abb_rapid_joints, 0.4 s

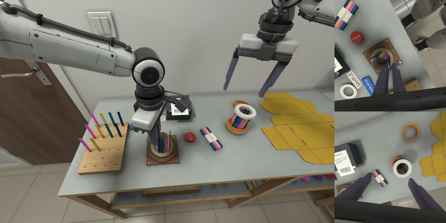R joints 113 51 -100 85 -76 99 -119, 501 -319 1047, 0 0 -100, -45 -89 0, 108. L joints 117 10 -116 101 115 -67 -34, 394 5 940, -1 -1 -100, -91 40 0, 11. Torso joints 352. Base. Camera 150 -8 1322, 69 -7 -72, -11 -99 0
T_ROB_R: MoveAbsJ [112.9,50.8,-100.2,85.2,-76.3,99.0,-118.9], vmax, fine, tool0;
T_ROB_R: g_MoveTo 107.6;
T_ROB_L: MoveAbsJ [117.2,10.1,-115.5,101.2,114.9,-66.6,-34.2], vmax, fine, tool0;
T_ROB_L: g_MoveTo 10.8;
Set_torso [351.5];
Set_base [0.0,0.0,0.0];

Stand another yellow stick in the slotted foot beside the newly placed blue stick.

T_ROB_R: MoveAbsJ [113.0,50.8,-100.1,85.2,-76.3,99.2,-118.9], vmax, fine, tool0;
T_ROB_L: MoveAbsJ [119.3,10.4,-115.3,101.1,117.1,-67.3,-34.7], vmax, fine, tool0;
T_ROB_L: g_MoveTo 18.0;
Set_torso [350.5];
Set_base [-0.2,0.0,0.0];
